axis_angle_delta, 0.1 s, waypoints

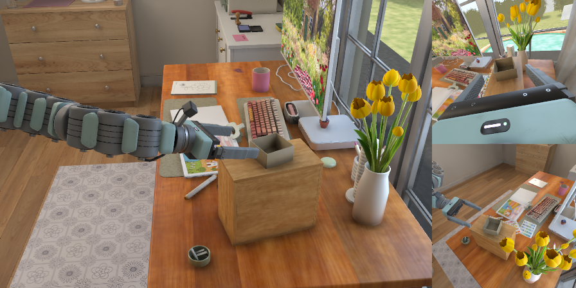R 674 319 296, 59 73 -34, 78 -63 0, 109. Base. Camera 965 -539 838, -32 79 -52, 93 37 -1

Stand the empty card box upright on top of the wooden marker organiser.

done
